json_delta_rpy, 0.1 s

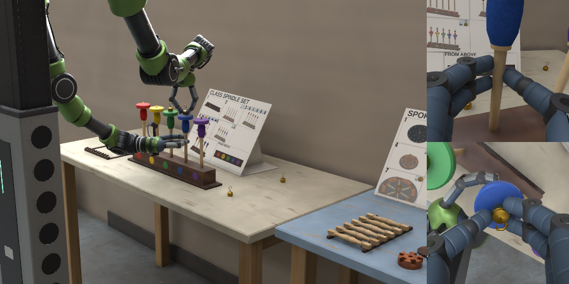R 584 54 264, 2 -3 -100, 59 -81 3, 11, tips 0 -14 145, 12 14 147, -12 13 146. L 580 55 145, 92 -40 0, -40 -92 -1, 6, tips 0 13 145, 12 -11 146, -12 -11 147. Base. Camera -946 -1530 740, 70 66 -26, 68 -73 0

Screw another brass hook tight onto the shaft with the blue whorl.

{"right": {"position": {"x": 1.3, "y": -0.4, "z": 0.1}, "rotation": {"roll": -0.2, "pitch": 0.0, "yaw": -12.8}, "grip": 0.00, "middle": {"middle_x": 0.0, "middle_y": -1.4, "middle_z": -0.1}}, "left": {"position": {"x": -0.1, "y": -0.7, "z": 0.1}, "rotation": {"roll": 0.4, "pitch": 0.0, "yaw": 3.8}, "grip": 0.00}}
